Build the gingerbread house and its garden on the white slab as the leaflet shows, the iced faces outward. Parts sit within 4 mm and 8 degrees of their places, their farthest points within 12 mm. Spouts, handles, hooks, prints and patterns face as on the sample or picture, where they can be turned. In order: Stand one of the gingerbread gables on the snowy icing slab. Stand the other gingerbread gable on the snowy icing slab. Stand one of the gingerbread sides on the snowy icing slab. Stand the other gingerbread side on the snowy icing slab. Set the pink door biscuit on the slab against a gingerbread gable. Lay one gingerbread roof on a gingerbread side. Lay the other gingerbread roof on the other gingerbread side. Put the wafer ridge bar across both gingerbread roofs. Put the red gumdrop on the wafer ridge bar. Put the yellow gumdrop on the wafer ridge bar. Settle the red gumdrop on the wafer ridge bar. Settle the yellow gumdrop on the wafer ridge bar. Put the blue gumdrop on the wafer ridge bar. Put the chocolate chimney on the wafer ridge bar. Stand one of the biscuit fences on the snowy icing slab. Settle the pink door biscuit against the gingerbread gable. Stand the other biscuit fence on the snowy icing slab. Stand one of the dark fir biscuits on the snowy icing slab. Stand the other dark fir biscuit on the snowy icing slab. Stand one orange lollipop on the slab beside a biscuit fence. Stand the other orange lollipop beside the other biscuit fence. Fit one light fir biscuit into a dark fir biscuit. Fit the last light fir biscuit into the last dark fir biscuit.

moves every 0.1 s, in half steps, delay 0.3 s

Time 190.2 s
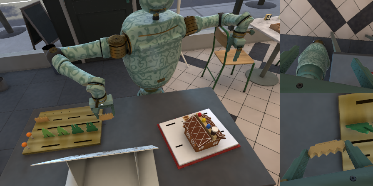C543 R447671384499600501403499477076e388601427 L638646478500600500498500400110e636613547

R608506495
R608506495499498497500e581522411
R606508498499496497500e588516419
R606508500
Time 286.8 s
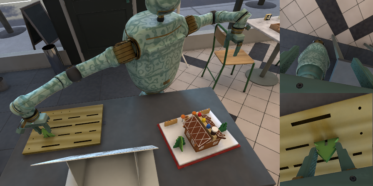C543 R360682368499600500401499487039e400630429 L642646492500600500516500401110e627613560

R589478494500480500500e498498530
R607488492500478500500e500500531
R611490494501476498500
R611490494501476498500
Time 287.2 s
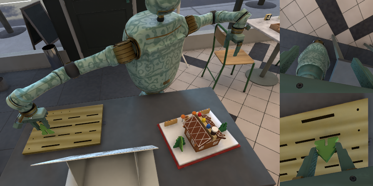C543 R365672368499600500401499483039e398626432 L642646492500600500516500401110e627613560

R612490492501476498500e496486507
R614490493501476498500e497490492
R614490493502476496500e496486487
R612490492499476497500e497486476
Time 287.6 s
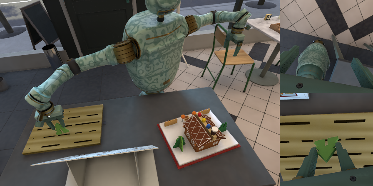C543 R389669366498600500406498466039e398624438 L642646492500600500516500401110e627613560

R614490493499476497500e497486467
R613488495501474498500e498482456
R611488494501476498500e499480445
R613488495501476498500e503480437
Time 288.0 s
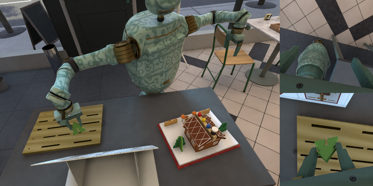C543 R410667365499600500412499452039e397621435 L642646492500600500516500401110e627613560

R613486495501476498500e507480425
R613484495501476498500e513478417
R613482495499476497500e521476410
R614480498499476497500e531474404
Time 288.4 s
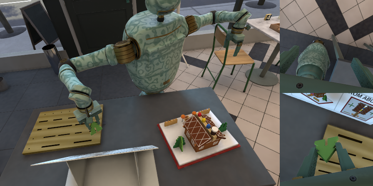C543 R437665364499600500424499435039e397617424 L642646492500600500516500401110e627613560

R612480497501476498500e541472398
R612478497501476498500e553470397
R611474498499476497500
R610470500499476497500
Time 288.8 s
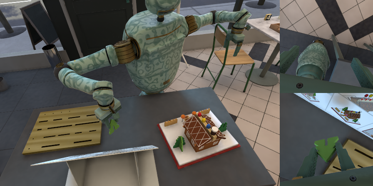C543 R460661363499600500436499423039e401612404 L642646492500600500516500401110e627613560

R610468500500476500500
R610464500501478498500
R610462500499478497500
R607462501499476497500
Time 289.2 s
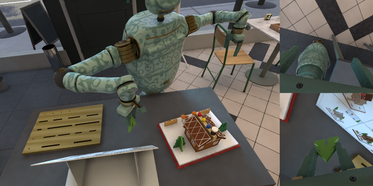C543 R481657363499600500449500414039e414605383 L642646492500600500516500401110e627613560

R606464503501476498500
R609464502501478498500
R609464502498478499500
R608464504498476499500
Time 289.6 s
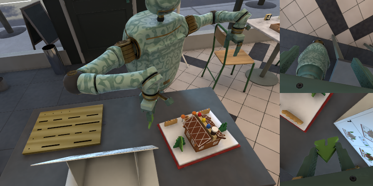C543 R507649364499600500467500406039e435597366 L642646492500600500516500401110e627613560

R608466504499476497500
R610468505499478497500
R610472505501478498500
R610478505499476497500
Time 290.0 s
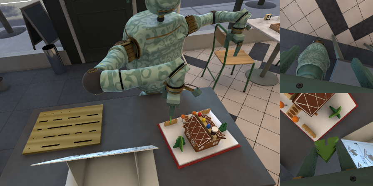C543 R530641364498600500483500401039e458590359 L642646492500600500516500401110e627613560

R610484505499476497500
R612490506499476497500
R612496506498476499500
R610506505498476499500
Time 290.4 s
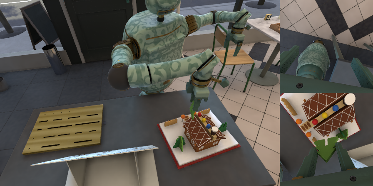C543 R553636365499600501501501400039e482587358 L642646492500600500516500401110e627613560

R606516505499478497500
R590536504499480497500
R573556502499484497500
R552570500498490499500
